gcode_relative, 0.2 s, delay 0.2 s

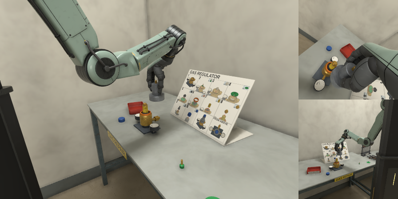R 380 430 1023, -1 0 -100, -50 87 0, 35, tips 19 28 149, 30 82 150, 8 82 150, -14 52 68. Base. Camera 365 -385 1235, -3 95 -31, 100 1 -6

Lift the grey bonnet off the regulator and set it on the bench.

G91 G1 X23.9 Y-11.7 Z-0.5 A0.4 B-0.3 C-13.1 S20.4
